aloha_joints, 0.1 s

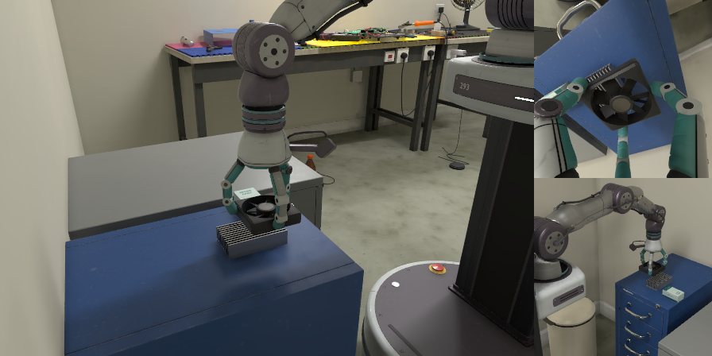R joints 0 74 50 55 -31, 560 3 697, 1 0 -100, 86 51 1, 83, tips 0 -54 123, 37 21 123, -42 24 123. Torso joints 524. Camera 772 485 983, -37 -83 -41, -91 42 -2
[-0.004, 1.293, 0.880, 0.959, -0.533, 0.70, 0.000, -0.054, 0.123, 0.037, 0.021, 0.123, -0.042, 0.024, 0.123, 0.524]

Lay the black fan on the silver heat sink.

[0.046, 1.372, 0.733, 1.022, -0.586, 0.58, 0.000, -0.041, 0.123, 0.023, 0.014, 0.121, -0.025, 0.014, 0.121, 0.524]
